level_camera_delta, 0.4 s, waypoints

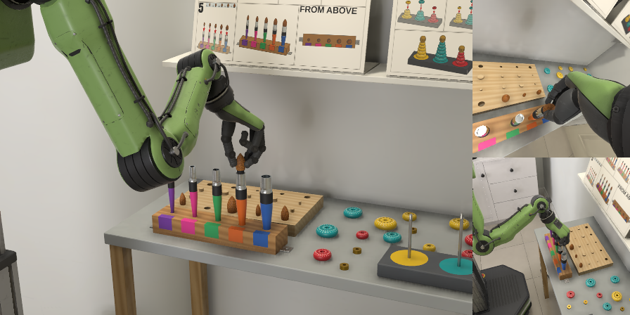R -7 520 1554, -9 100 -3, 94 9 34, 12, tips 16 32 124, 24 60 125, 6 59 125, -10 44 55. Base. Camera 707, -1 31 95, 100 3 0

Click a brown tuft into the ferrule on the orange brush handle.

R500505501500498500488t501516495i499492497m500489494r500500500 B500500500
